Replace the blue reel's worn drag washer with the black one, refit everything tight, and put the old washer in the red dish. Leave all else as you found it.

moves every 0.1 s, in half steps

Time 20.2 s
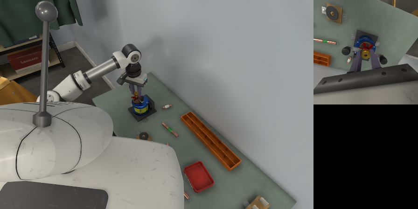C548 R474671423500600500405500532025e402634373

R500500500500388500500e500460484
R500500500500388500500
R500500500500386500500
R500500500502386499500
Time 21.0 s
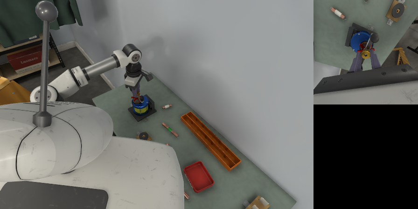C548 R475671423500600500477500403025e403623368

R498500501502386499500e496508501
R498500499502388499500e499498498
R499500498502388499500e499506502
R499500498500386500500
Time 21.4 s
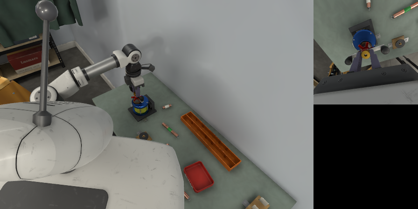C548 R475671423500600500557500418025e402624369

R499500498500386500500e498504501
R498500499500388500500e498502499
R499500498500388500500e497510503
R499500498500386500500e500498500
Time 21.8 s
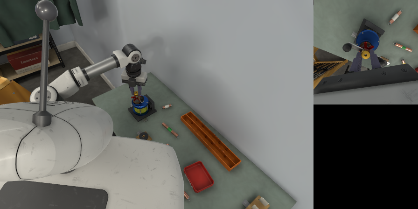C548 R474671423500600500599500487025e402624369

R499500498500386500500e500500500
R499500498500386500500e499498498
R499500498500388500500e498504501
R499500498502388499500e499498498
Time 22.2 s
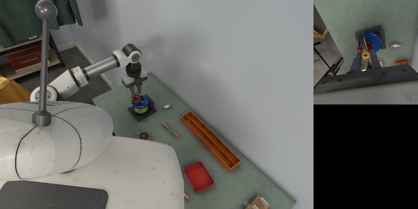C548 R474671423500600500576500564025e403623369

R499500498502386499500e498504501
R499500498502386499500e498502499
R499500498501388498500
R499500498501396498500
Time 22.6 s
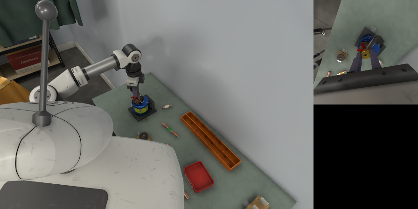C548 R474671423500600500504500600025e403622368

R499500498500432500500
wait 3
R500500500500500500510
hold
hold
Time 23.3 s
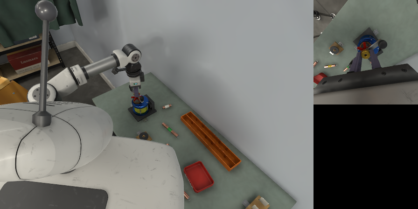C548 R474671423500600500484500599025e403619366

hold
hold
hold
R500500500500526500500
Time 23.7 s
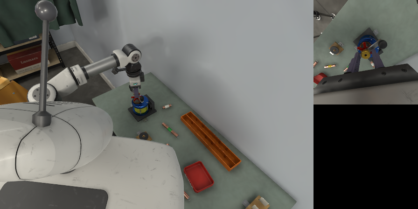C548 R474671423500600500484500599035e403619366

R500500500500570500500e493532514
R500500500500600500500
R500502500501610502500
R500500500501610502500
